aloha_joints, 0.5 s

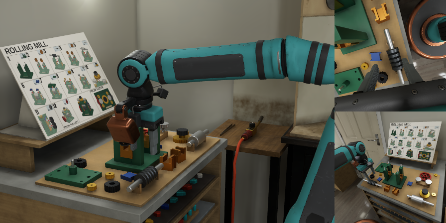R joints 0 -20 118 -8 83 -78, 448 -32 116, 0 -14 -99, -98 19 -2, 54. Camera -54 1172 576, 33 -91 -27, -94 -34 0
[0.004, -0.353, 2.053, -0.139, 1.444, -1.368, 0.49]

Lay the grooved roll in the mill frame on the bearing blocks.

[-0.020, -0.358, 2.126, -0.140, 1.394, -1.416, 0.49]
